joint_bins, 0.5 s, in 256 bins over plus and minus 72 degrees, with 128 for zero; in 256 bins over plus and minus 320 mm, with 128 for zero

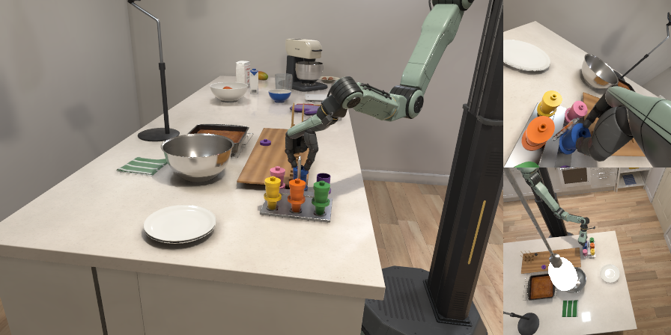R joints -52 28 81 -36 -97 67, 546 408 135, -1 0 -100, 91 -40 0, 13, tips 20 33 149, 21 75 151, 8 54 77, -14 50 70. Torso joints 823. Base. Camera 496 1556 588, 16 -91 -38, -98 -17 0

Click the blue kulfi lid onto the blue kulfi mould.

128 128 125 128 131 130 0 128 128 128 128 128 128 128 128 128 128 128 128 128 128 128 128
